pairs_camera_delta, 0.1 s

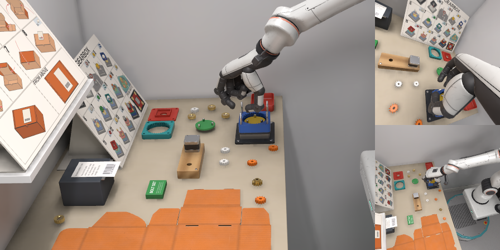R 151 -41 1765, 8 89 44, -79 -21 58, 19, tips 24 38 154, 24 95 156, 9 62 106, -14 57 94, -30 55 85. Base. Camera 1677, -9 -89 -44

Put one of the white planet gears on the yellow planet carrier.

position x=-4 y=+17 z=-3 rotation rx=+0.4 ry=+3.6 rz=+1.8 grip=-15 thumb thumb_x=+2 thumb_y=+15 thumb_z=-4 index index_x=+2 index_y=-9 index_z=-4 middle middle_x=+0 middle_y=+0 middle_z=-5 ring ring_x=+0 ring_y=+0 ring_z=-4 little little_x=+1 little_y=+0 little_z=-4
